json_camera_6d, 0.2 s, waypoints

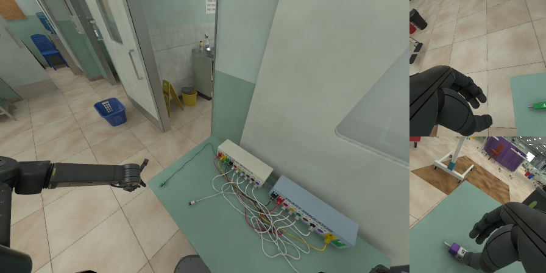R 519 643 450, 2 84 54, -73 38 -56, 19, tips 12 23 104, 20 56 106, 6 55 105, -8 34 55, -18 33 50. L -308 238 667, 29 61 74, 93 0 -36, 17, tips 13 -24 105, 20 -54 105, 5 -54 105, -8 -33 56, -18 -33 50. Base. Camera 813, 0 -70 -71
{"right": {"position": [0.519, 0.643, 0.450], "rotation": [0.679, 0.381, -0.628, -0.734, 0.380, -0.563], "gripper": 0.019, "thumb": [0.012, 0.023, 0.104], "index": [0.020, 0.056, 0.106], "middle": [0.006, 0.055, 0.105], "ring": [-0.008, 0.034, 0.055], "little": [-0.018, 0.033, 0.050]}, "left": {"position": [-0.308, 0.238, 0.667], "rotation": [0.220, -0.791, 0.570, 0.931, -0.003, -0.364], "gripper": 0.017, "thumb": [0.013, -0.024, 0.105], "index": [0.020, -0.054, 0.105], "middle": [0.005, -0.054, 0.105], "ring": [-0.008, -0.033, 0.056], "little": [-0.018, -0.033, 0.050]}, "base": [0.000, 0.000, 0.000]}

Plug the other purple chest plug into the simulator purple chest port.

{"right": {"position": [0.523, 0.659, 0.460], "rotation": [0.674, 0.384, -0.631, -0.738, 0.375, -0.561], "gripper": 0.019, "thumb": [0.012, 0.023, 0.104], "index": [0.020, 0.056, 0.105], "middle": [0.006, 0.055, 0.105], "ring": [-0.008, 0.034, 0.055], "little": [-0.018, 0.033, 0.050]}, "left": {"position": [-0.308, 0.238, 0.667], "rotation": [0.220, -0.792, 0.570, 0.931, -0.003, -0.364], "gripper": 0.017, "thumb": [0.013, -0.024, 0.105], "index": [0.020, -0.054, 0.105], "middle": [0.005, -0.054, 0.105], "ring": [-0.009, -0.033, 0.056], "little": [-0.018, -0.033, 0.050]}, "base": [0.000, 0.000, 0.000]}
